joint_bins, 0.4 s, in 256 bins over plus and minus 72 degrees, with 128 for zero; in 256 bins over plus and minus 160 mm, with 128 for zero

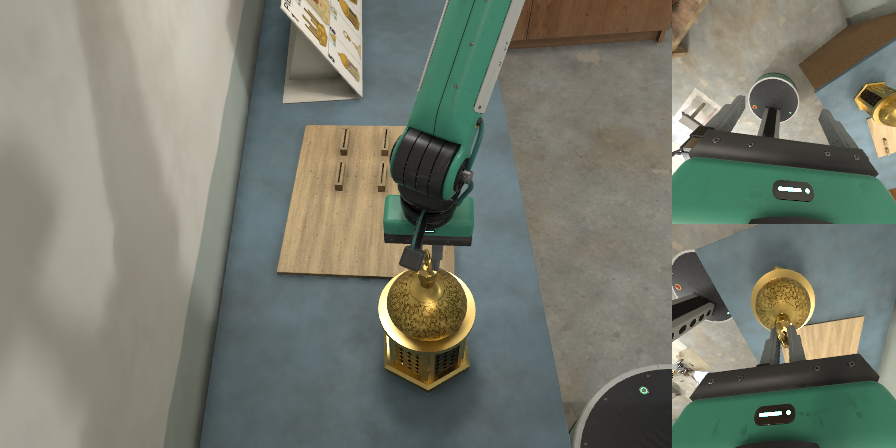R joints -20 134 -14 118 -60 43 155, 433 -487 278, -1 -1 -100, 68 -74 0, 12. L joints 107 16 -94 102 -74 88 -95, 500 -26 400, 0 0 -100, 0 -100 0, 110. Torso joints 805. Base. Camera 788 -156 1026, -33 -50 -80, -75 65 -10

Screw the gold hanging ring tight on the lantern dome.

128 128 128 128 128 128 128 103 128 128 128 128 128 128 128 255 128 128 128 128
